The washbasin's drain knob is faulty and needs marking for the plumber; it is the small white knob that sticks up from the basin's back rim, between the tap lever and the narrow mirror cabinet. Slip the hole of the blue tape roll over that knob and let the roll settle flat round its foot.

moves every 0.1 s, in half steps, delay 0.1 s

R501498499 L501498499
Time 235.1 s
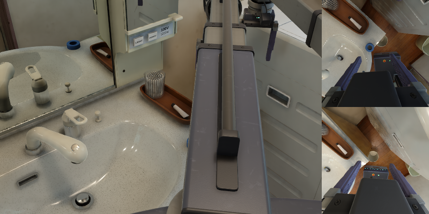C537 R565648504500600500599500486080e569586479 L534648474500600500599500487080e531586449

L497498497503500500500
L492498494507498499500
L483496491516496499500
L478494488523496498500
L472492485526496498500
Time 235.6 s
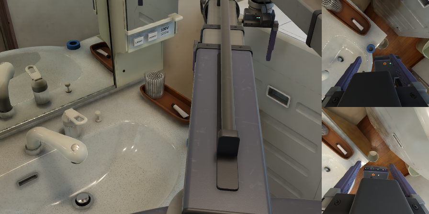C537 R565649504500600500599500486080e569586479 L531648473501599510599500489080e528586442

L469488485526494498500
L473488487524494499500
L479486490521496499500
L483488491516498499500
L489492494510498499500
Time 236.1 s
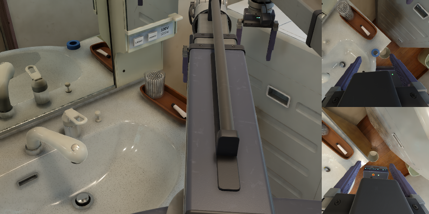C537 R565648504500600500599500486080e569586479 L524646470502596530600500493080e521586426

L496494496
hold
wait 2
R500500497 L501500499
R500510497e500512500 L501510499e500512500
R500522500e500524500 L500522500e500524500
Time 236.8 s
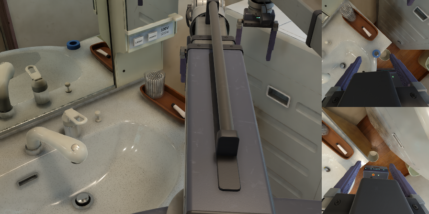C537 R565649503500600500599500486080e569587479 L524646470502595531600500493080e521587425

R500534500e500536500 L500534500e499536499
R500544500e500542500 L500542500e500542500
R501552499e500546500 L500552497e500546503
R501558499e500544500 L500556497e501544507
R501554499e500544500 L501554499e501544504
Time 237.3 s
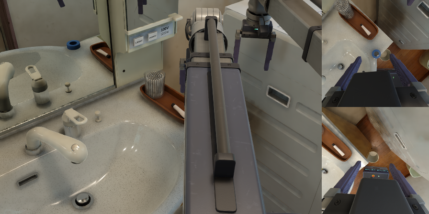C537 R565659504500600500599500486080e569598479 L524656470502595530600500493080e521598426

R501556499e500544500 L501554499e501544501
R501554499e500544500 L501552499e500544500
R499554499e500544500 L500552500e500544500
R499556499e500544500 L500554500e500544500
R500554500e500544500 L500552497e500544500
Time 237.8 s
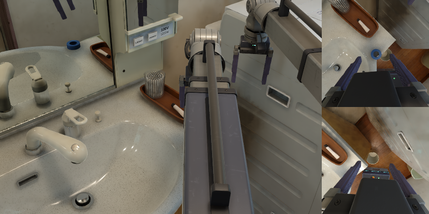C537 R565672503500600500599500486080e569610479 L524669470502595530600500493080e521610426

R501556499e500544500 L500554497e500544500
R501556499e500544500 L501554499e500544500
R501556499e500544500 L500552500e500544500
R500556500e500544500 L501552499e500544500
R500554500e500544500 L501552499e500544500
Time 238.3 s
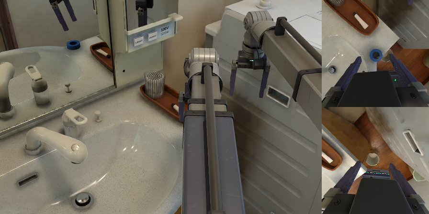C537 R565684504500600500599500486080e569623479 L524681470502595530600500493080e521623426

R500552497e500544500 L501550499e501544499
R500546497e500546497 L500542500e500546494
R501532499e500536500 L500530500e499536493
R500516500e500518500 L499514499e499518496
hold
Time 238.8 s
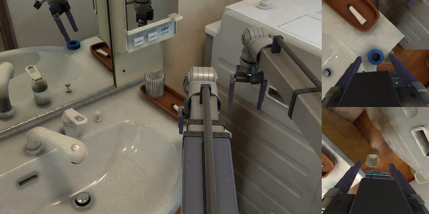C537 R565695503500600500599500486080e569633479 L524692470502595531600500493080e521633425

hold
L501496499
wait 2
R501502499 L501502499
R501516499e500518500 L501516499e500518500
R501532499e500534500 L500532500e500534500
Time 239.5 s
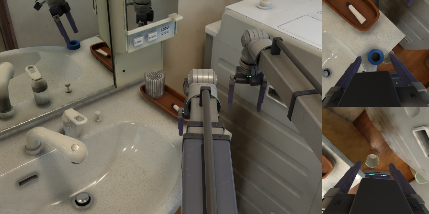C537 R565697503500600500599500486080e569634479 L524694470502595531600500493080e521634425

R500542500e500542500 L500542500e500542500
R500540500e500542500 L500540500e500542497
R499530499e500532500 L501530499e500532497
hold
R501500499
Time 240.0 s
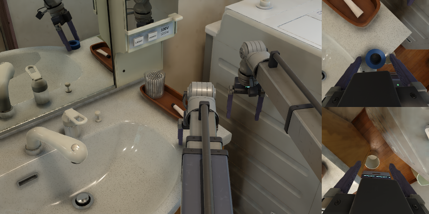C537 R565706504500600500599500486080e569643479 L524703470502595531600500493080e521643425

hold
hold
L499498499500500500465
hold
hold
hold
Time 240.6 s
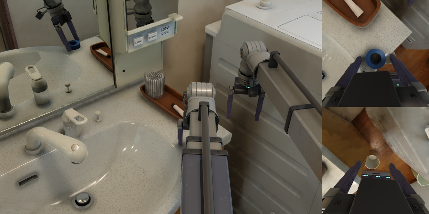C537 R565705504500600500599500486080e569643479 L524702470502595531600500493080e521643425

hold
hold
hold
hold
hold
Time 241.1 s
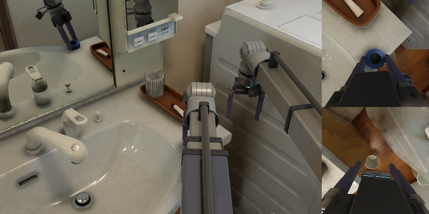C537 R565705504500600500599500486080e569643479 L524702470502595531600500493052e521643425

hold
L501498499500500500490
hold
hold
L503498497
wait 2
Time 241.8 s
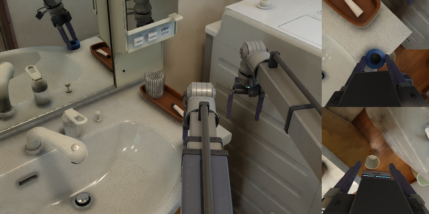C537 R565705504500600500599500486080e569643479 L524702469502595531600500493052e521643425

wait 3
R499496499 L500496500
R499486499e500488500 L500486500e500488497
R500470500e500472500 L500470500e500472497
R501454499e500460500 L501452499e500460494
R501444499e501456499 L501444499e500456492
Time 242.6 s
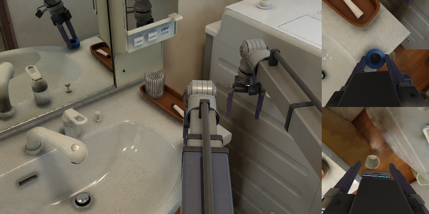C537 R565702504500600500599500486080e569637479 L524698470502595531600500493052e521637425

R501444499e500454500 L501442499e500454492
R500448500e500454500 L499448499500500500500e500454497
R500462500e500464500 L499464499e500464503
hold
L501496499
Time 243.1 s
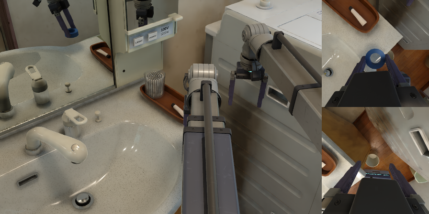C537 R565690504500600500599500486080e569628479 L524687469502595532600500493052e521628425

hold
L501498499
R500498497
L496498501500498500500
L480498508500496500500
L457498516500490500500
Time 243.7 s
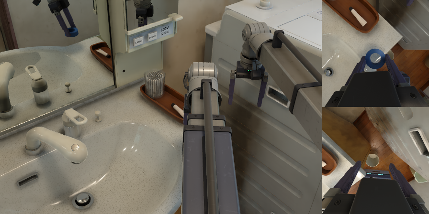C537 R565691503500600500599500486080e569628479 L523687470502595532600500494052e520628425

L429498527500484500500
L409498535501478501500
L402498539501478501500
L400498541501478501500
L400498538501476501500
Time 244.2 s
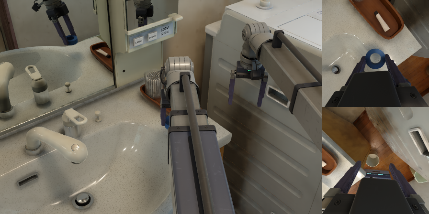C537 R565691503500600500599500486080e569628479 L502687478497595532599500510052e504628435

L400498538501476501500
L400496538500476500500
L400496538499476501500
L400496538500478503500
L402496539501478501500
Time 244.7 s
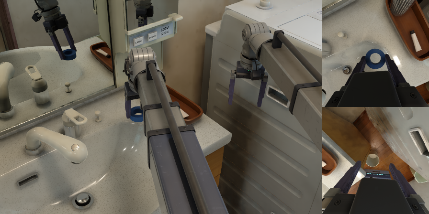C537 R565691503500600500599500486080e569628479 L475688489490595530595500532052e485628447

L402496539500476500500
L405496536500478500500
L419496531501482501500
L439496523501486501500
L462496515500490500500
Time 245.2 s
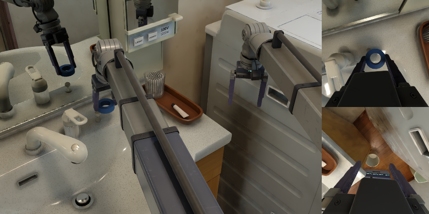C537 R565691503500600500599500486080e569628479 L451687499484595528587500549052e468628458

L477496508500494500500
hold
L499496499
hold
L501496499
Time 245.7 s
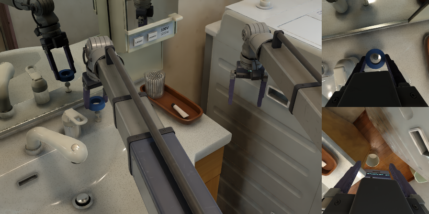C537 R565691503500600500599500486080e569628479 L446687501483595528585500552052e465628460

R501500499 L501498499
R501510499e500512500 L501508499e501512501
R501526499e500528500 L501526499e501528501
R501542499e500540500 L501542499e500540503
R501550499e500546500 L501550499e500546506
R501552499e500546500 L501550499e499546504
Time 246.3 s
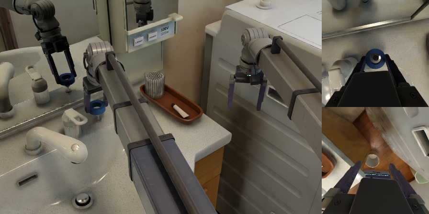C537 R565697503500600500599500486080e569636479 L446694501483595527585500552052e465636460

R501544499e500544500 L501542499501500501500e503544500
R501532499e500536500 L501530499e503536497
hold
hold
R500496500
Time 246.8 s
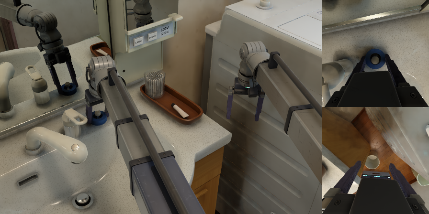C537 R565706503500600500599500486080e569643479 L446702501483595528585500552052e466643460

hold
hold
L501498499500500500520
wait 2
R501498499
hold
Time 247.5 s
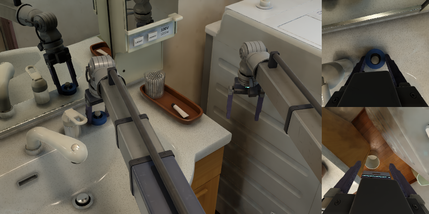C537 R565705504500600500599500486080e569643479 L446702501483595527585500552062e466643460

hold
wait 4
R501496499 L501496499
R501488499e500490500 L501486499e500490500
R501472499e500474500 L500470500e500474500
R501454499e500462500 L501454499e501462499
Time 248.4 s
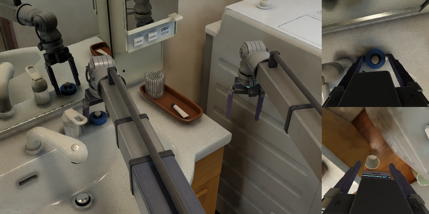C537 R565704504500600500599500486080e569640479 L446701501483595528585500552071e466640460

R501442499e500454500 L501442499e503454494
R501438499e500454500 L501438499e504454493
R500440497e500456500 L501440499e503456494
R500438497e500456500 L501440499e501456496
R500438500e500456500 L501440499e501456499
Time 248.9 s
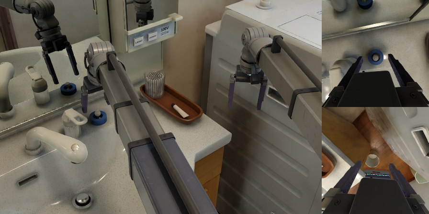C537 R565692503500600500599500486080e569628479 L446688501482594529585500552071e466628459

R500440500e500454500 L500442497e500454500
R501446499e500456500 L500448497e497456503
R501458499e500462500 L500460500e496462507
R501478499
L501494499
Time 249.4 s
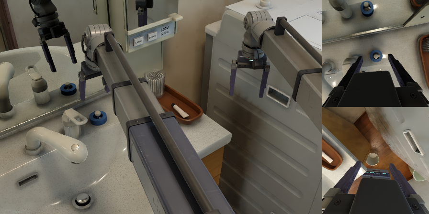C537 R565680504500600500599500486080e569617479 L446677501483595528585500552071e466617460

hold
hold
hold
hold
hold
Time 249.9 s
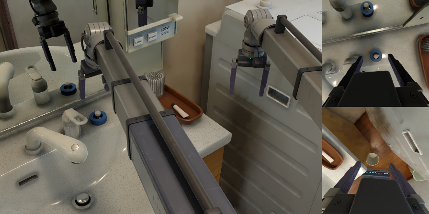C537 R565681504500600500599500486080e569618479 L446677501483595528585500552071e466618460

hold
hold
hold
hold
hold
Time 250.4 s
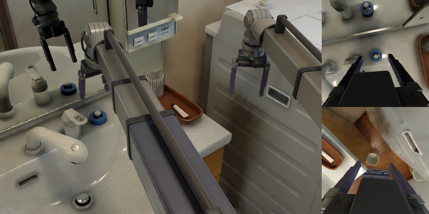C537 R565681504500600500599500486080e569618479 L446677501483595528585500552071e466618460

done
